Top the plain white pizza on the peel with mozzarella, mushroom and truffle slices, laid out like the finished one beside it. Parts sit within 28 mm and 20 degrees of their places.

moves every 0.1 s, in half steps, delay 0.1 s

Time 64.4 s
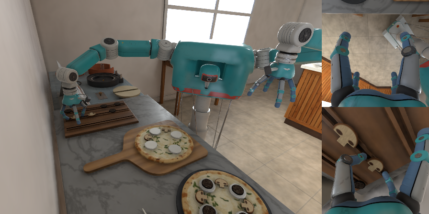C527 R399626448500600500418500443055t500465623i596500608m500534623r404500609e432548509 L606564404500600501403500522126t500573623i573500623m500427623r427500623e674521428

Rt500513500m500488500
Rt500502499m500496499
Rt500502499i498500502m500494498r502500502
Rt500504499m500492498r503500503
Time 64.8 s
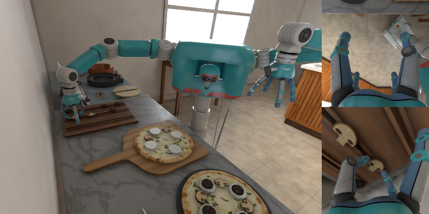C527 R399625448500600500418500443042t500474623i596500608m500529624r404500609e432548509 L606564404500600501403500522126t500573623i573500623m500427623r427500623e674521428

Rt500505499i497500503m500493499r504500503
Ri496500503r505500504
Ri495500504r504500503
Ri495500504r503500503
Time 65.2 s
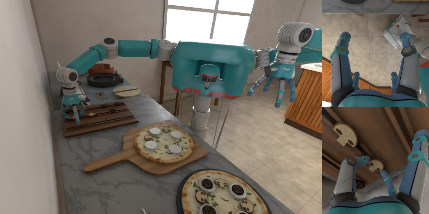C527 R399625448500600500418500443039t500475623i592500612m500527623r409500612e432548509 L606564404500600501403500522126t500573623i573500623m500427623r427500623e674521428

hold
R501498503
R501488503r499500499
R504474502
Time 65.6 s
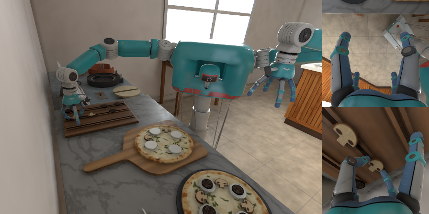C527 R399625448500600500418500443039t500475623i589500615m500527623r411500614e432548509 L606564404500600501403500522126t500573623i573500623m500427623r427500623e674521428

R514452498500496500500
R530440493500490500500
R558448486500486500500
R584464479500486500500
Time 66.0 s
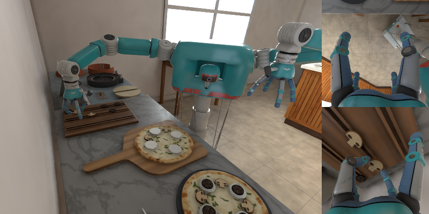C527 R404616447500600500421500439038t500475623i588500615m500527624r412500615e431544511 L606564404500600501403500522126t500573623i573500623m500427623r427500623e673521428

R597480474500486500500e502482501
R598492472500484500500e504484487
R600498473500484500500e504496482
R600498473500484500500e506500474
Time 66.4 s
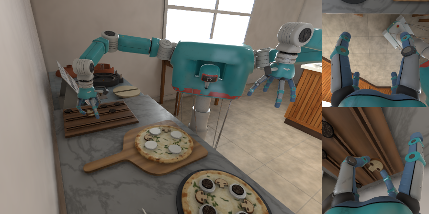C527 R424612441500600500428500430038t500475623i588500615m500527623r412500615e432539512 L606564404500600501403500522126t500573623i573500623m500427623r427500623e673521428

R599498475501484498500
R600498473501484498500
R600498473500486500500
R598498472500486500500
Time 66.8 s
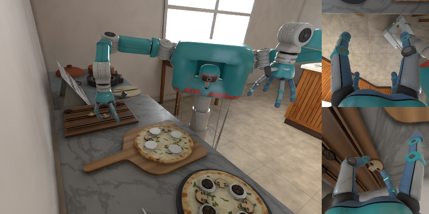C527 R446613435500600500437500422038t500475623i588500615m500527623r412500615e433540506 L606564404500600501403500522126t500573623i573500623m500427623r427500623e673521428

R598498472500484500500
R598498472500484500500
R600496473498484499500
R600496473498484499500e530506443
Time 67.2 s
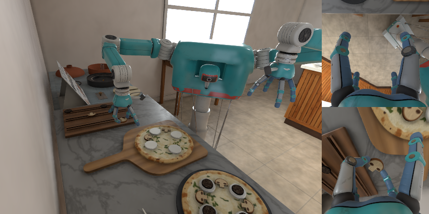C527 R468613428500600500446500416038t500475623i588500615m500527623r412500615e437542495 L606564404500600501403500522126t500573623i573500623m500427623r427500623e673521428

R600496473500484500500e538504436
R600498473500484500500e542506436
R597500474500486500500
R597498474500486500500
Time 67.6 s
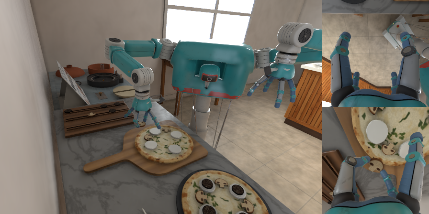C527 R490613422500600500457500410038t500475623i588500615m500527623r412500615e445544481 L606564404500600501403500522126t500573623i573500623m500427623r427500623e674521428

R600496473500484500500
R600496473500484500500
R600498473498484499500
R600500473499484497500e572508448
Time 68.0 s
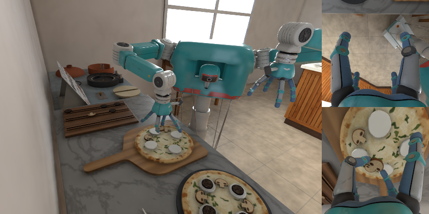C527 R511612416499600500468500405038t500475623i588500615m500527623r412500615e458546468 L606564404500600501403500522126t500573623i573500623m500427623r427500623e673521428

R597506474500484500500e580508450
R591516478500484500500e578512458
R563524484498484499500
R530530493498486499500
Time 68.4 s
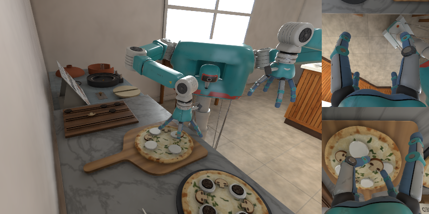C527 R532615410500600500480500402038t500475623i588500615m500527623r412500615e474548457 L606564404500600501403499522126t500573623i573500623m500427623r427500623e673521428

R509524500500490500500
R502510501
R502502501
hold
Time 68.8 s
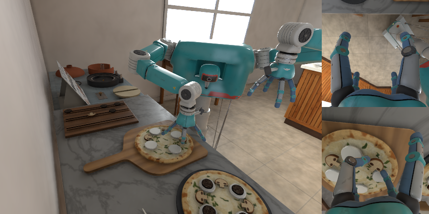C527 R534620409500600500485500401038t500475623i588500615m500526623r412500615e478552455 L606564404500600501403500522126t500573623i573500623m500427623r427500623e674521428

hold
hold
R501510503500498500500
R500524504500496500500
R500522504500494500500
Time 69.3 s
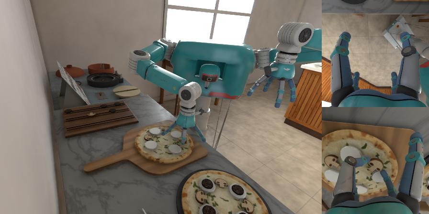C527 R534621409500600500486500401038t500475623i588500615m500526623r412500615e479552455 L606564404500600501403500522126t500573623i573500623m500427623r427500623e674521428

R499512502500494500500t500503499m500496499
R499504502t500501500m500499500r499500499
Rt500499500m500501500r499500500
Rt500498500m500502500
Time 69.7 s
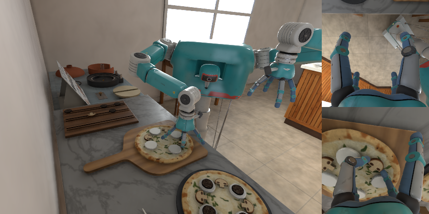C527 R534625410500600500489500401039t500475623i588500615m500527624r412500616e479555456 L606564404500600501403500522126t500573623i573500623m500427623r427500623e674521428

Rt500497500m500504500r499500499
Rt500497500
Rm500504500r501500501
Rr502500502
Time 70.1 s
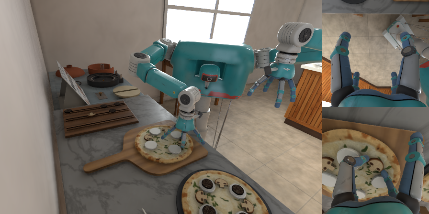C527 R534625410500600500489500401045t500471624i588500615m500529623r412500615e479555456 L606564404500600501403500522126t500573623i573500623m500427623r427500623e674521428

Rm500503500r502500501
Rr499500500
R501496503
R501486503
R499472502i501500499m500499500r498500499
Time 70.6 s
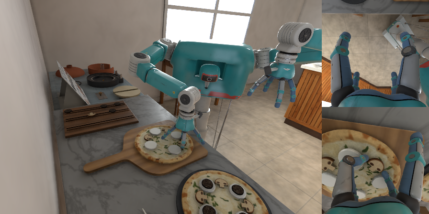C527 R534625410500600500489500401048t500471624i588500615m500532623r413500616e479555456 L606564404500600501403500522126t500573623i573500623m500427623r427500623e674521428

R486454506i504500497r495500496
R468442516t500499500i506500495r494500495
R440452527500496500500i506500495m500499500
R414468536500492500500
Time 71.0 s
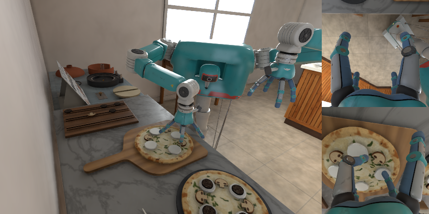C527 R530616411500600500489500401048t500470624i591500613m500531623r410500613e474550457 L606564404500600501403500522126t500573623i573500623m500427623r427500623e674521428

R402484541500488500500i503500498e416478553
R399494542500488500500
R401496543500488500500i501500499
R399496542500486500500
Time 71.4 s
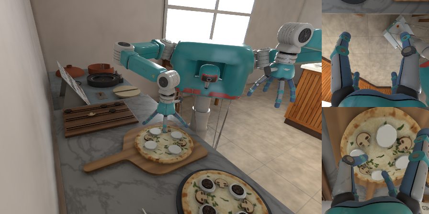C527 R510613419500600500497500400048t500470624i596500609m500531623r409500613e457545468 L606564404500600501403500522126t500573623i573500623m500427623r427500623e673521428

R400498540502486501500
R402498541502488501500
R402498541500488500500
R399496542500486500500e457484575
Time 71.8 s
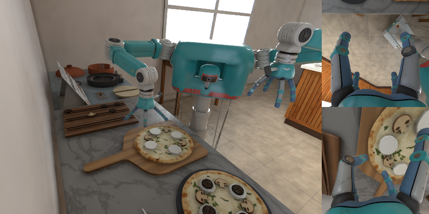C527 R488612428500600500507500400048t500470624i596500609m500531623r409500613e443544484 L606564404500600501403500522126t500573623i573500623m500427623r427500623e673521428

R399496542500486500500e465478572
R402498541500488500500
R402498541500488500500
R400496540500486500500
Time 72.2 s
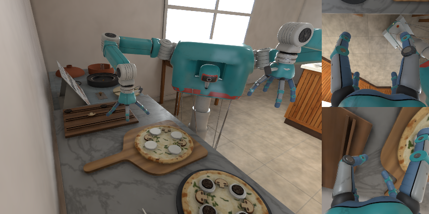C527 R467612437501600500517500401048t500470624i596500609m500531623r409500613e435540501 L606564404500600501403500522126t500573623i573500623m500427623r427500623e673521428

R400496540500486500500
R400498540499486502500
R399498542499486502500
R402496541500488500500
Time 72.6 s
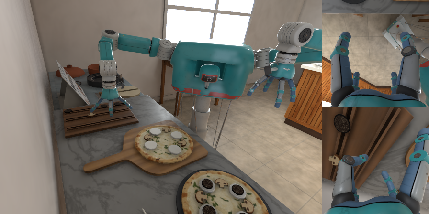C527 R445613445500600500527500404048t500470624i596500609m500531623r409500613e431537515 L606564404500600501403500522126t500573623i573500623m500427623r427500623e673521428

R403496539500488500500
R408496538502486501500
R427496531502486501500
R450498520499488502500
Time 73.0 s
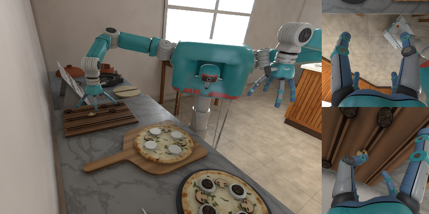C527 R423612454500600500536500407048t500470624i596500609m500531623r409500613e431536523 L606564404500600501403500522126t500573623i573500623m500427623r427500623e673521428

R474498512499492502500
R488496505500496500500
R496498503500498500500
hold
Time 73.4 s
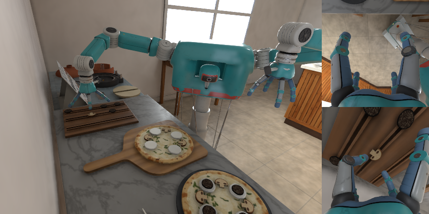C527 R416612457500600500542500409048t500470624i596500609m500531623r409500613e431536525 L606564404500600501403500522126t500573623i573500623m500427623r427500623e673521428

hold
hold
R503520504500496500500
R504544506500490500500e499508488
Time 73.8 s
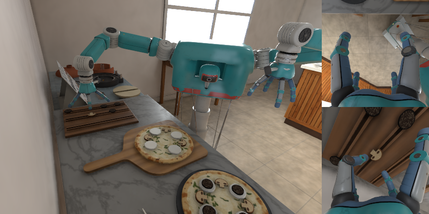C527 R416613457500600500542500409048t500470624i596500609m500531623r409500613e431536525 L606564404500600501403500522126t500573623i573500623m500427623r427500623e673521428

R504552506500488500500
R503546504500488500500
R502534505500492500500
R501518503500496500500
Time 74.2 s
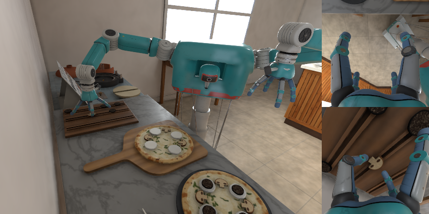C527 R417624458500600500550500413048t500470624i596500609m500531623r409500613e430538523 L606564404500600501403500522126t500573623i573500623m500427623r427500623e673521428

R500506500
hold
hold
R501496503t500505500m500496500r495500495
Rt500513500m500488500
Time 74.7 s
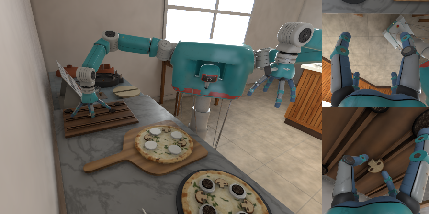C527 R417626458500600500551500414048t500470624i596500609m500531623r409500613e430540522 L606564404500600501403500522126t500573623i573500623m500427623r427500623e674521428

Rt500513500m500488500
Rt500506500m500489500
Rt500503498m500496498
Rt500504497i497500503m500495497r498500498
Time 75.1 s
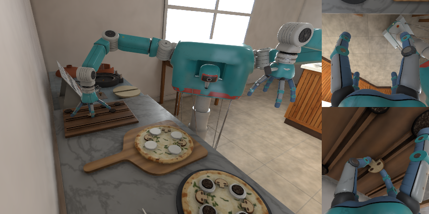C527 R417626458500600500551500414032t500479625i596500609m500524625r408500612e430539522 L606564404500600501403500522126t500573623i573500623m500427623r427500623e673521428

Ri496500503r499500499
Ri495500504
Ri496500503r499500499
Rt500503499i496500503
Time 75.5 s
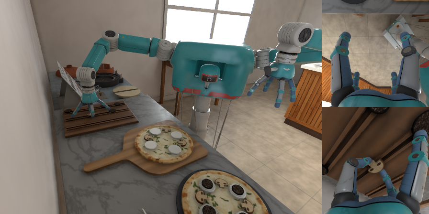C527 R417626458500600500551500414031t500479623i591500613m500524623r410500614e430539522 L606564404500600501403500522126t500573623i573500623m500427623r427500623e673521428

hold
R500496500
R500486500
R502472501
R512452495500504500500
R528440485500510500500
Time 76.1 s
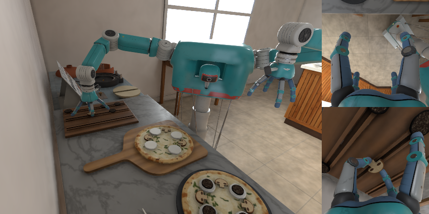C527 R417623458500600500551500414031t500479623i589500614m500523623r411500614e430538523 L606564404500600501403500522126t500573623i573500623m500427623r427500623e673521428

R554446466500512500500
R577464451500516500500
R591482442500516500500
R594492439500516500500
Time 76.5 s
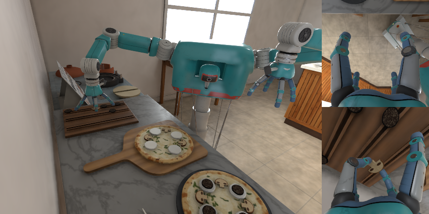C527 R428613451500600500543500410031t500479623i589500614m500523623r411500614e431536520 L606564404500600501403500522126t500573623i573500623m500427623r427500623e673521428

R594496439500516500500
R594498439500516500500e517510428
R594498439500516500500
R594498439498518499500
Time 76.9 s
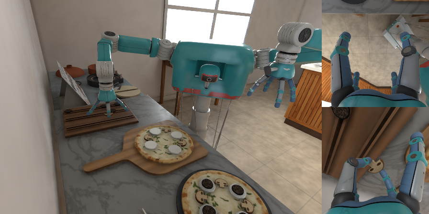C527 R448612437500600500532500405031t500479623i589500614m500523623r411500614e433539506 L606564404500600501403500522126t500573623i573500623m500427623r427500623e673521428

R593498441498518499500
R593498441500516500500
R594496439500516500500
R594498439498516499500e552508421
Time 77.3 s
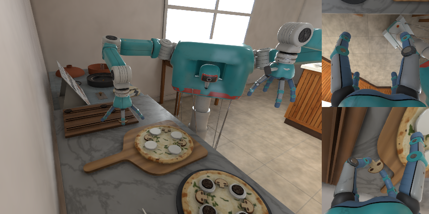C527 R468612424500600500519500402031t500479623i589500614m500523623r411500614e440543489 L606564404500600501403500522126t500573623i573500623m500427623r427500623e673521428

R593496441498516499500
R593496441500516500500
R594498439500516500500
R594500439498516499500
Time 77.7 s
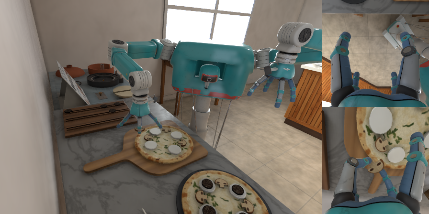C527 R489612410500600500507500400031t500479623i589500614m500523623r411500614e453545472 L606564404500600501403500522126t500573623i573500623m500427623r427500623e673521428

R590508444498516499500
R580516450500516500500
R554526466500516500500
R526530484497516501500
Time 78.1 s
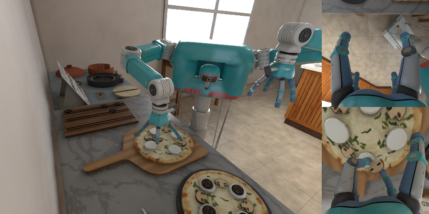C527 R508615397500600501495501400031t500479623i589500614m500523623r411500614e471549459 L606564404500600501403500522126t500573623i573500623m500427623r427500623e673521428

R506524496497512501500
R502510501
R499502502
R499498502500500500500
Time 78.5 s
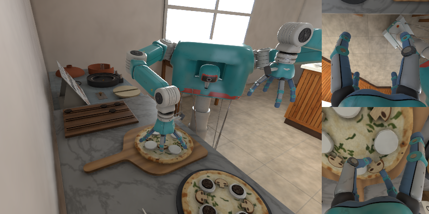C527 R512620395500600500486500401031t500479623i589500614m500523623r411500614e475553457 L606564404500600501403500522126t500573623i573500623m500427623r427500623e673521428

hold
hold
R499510502e504500497
R497524501500502500500
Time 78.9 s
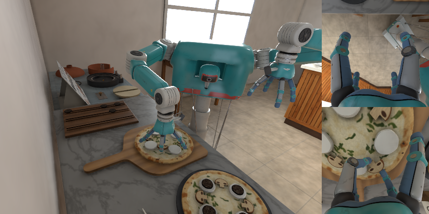C527 R511620395500600500486500401031t500479623i589500614m500523623r411500614e475553457 L606564404500600501403500522126t500573623i573500623m500427623r427500623e673521428

R497522501
R499514502500502500500t500502500m500496499r498500499
R499504502500502500500t500501500m500499500r499500500
Rt500499500m500501500
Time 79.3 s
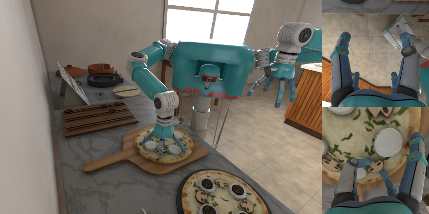C527 R511625395500600500485500401031t500479623i589500614m500523623r411500614e476554457 L606564404500600501403500522126t500573623i573500623m500427623r427500623e673521428

Rt500498500m500502500
Rt500497500m500504500
Rt500496500m500505500
Rt500495500i504500497m500505500r496500497
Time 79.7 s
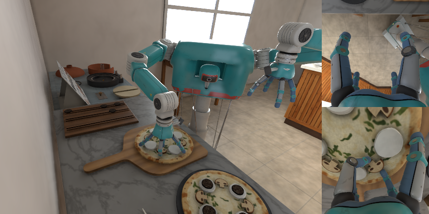C527 R511625395500600500484500401036t500476624i589500614m500526623r412500615e476555457 L606564404500600501403500522126t500573623i573500623m500427623r427500623e673521428

Ri506500496m500503500
Ri506500495
Ri504500496r496500497
Rr496500497
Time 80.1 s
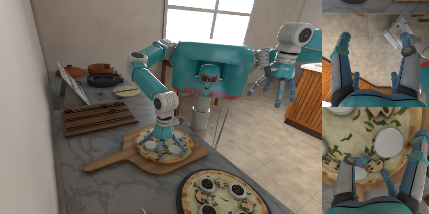C527 R511625395500600500484500401044t500472624i594500611m500529623r408500612e476555457 L606564404500600501403500522126t500573623i573500623m500427623r427500623e673521428

Ri502500498
R501496503i501500499r497500497
R501486503
R498472504m500499500
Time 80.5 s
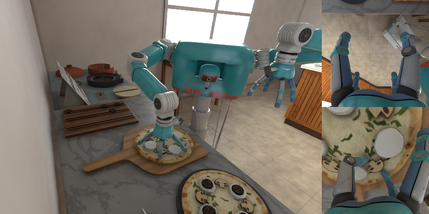C527 R511625395500600500484500401044t500472624i595500609m500529623r405500610e476555457 L606564404500600501403500522126t500573623i573500623m500427623r427500623e673521428

R490452511
R478440527t500496500i500500501m500502500
R456450550500496500500
R436468571500492500500i501500500
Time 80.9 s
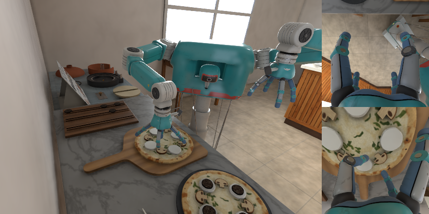C527 R507615399500600500485500401046t500470624i596500608m500530623r404500608e471550459 L606564404500600501403500522126t500573623i573500623m500427623r427500623e673521428

R427482582500490500500e409478567
R426492584500490500500e418478571
R427496582500488500500
R425496581500488500500
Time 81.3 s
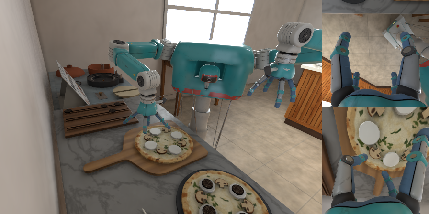C527 R492612416500600499492499400050t500468624i596500609m500531623r404500608e452545473 L606564404500600501403499522126t500573623i573500623m500427623r427500623e673522428

R424502583503488499500
R425498581503488499500
R427496582502488501500
R427496582500488500500
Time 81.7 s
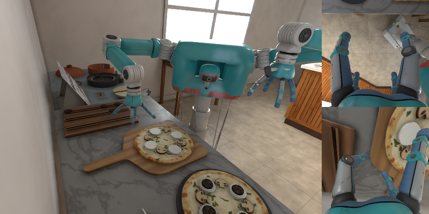C527 R475612433500600500501500400050t500468624i596500609m500531623r404500608e439542492 L606564404500600501403500522126t500573623i573500623m500427623r427500623e674521428

R426498584500488500500
R424498583500488500500
R425498581500488500500
R427498582502488501500
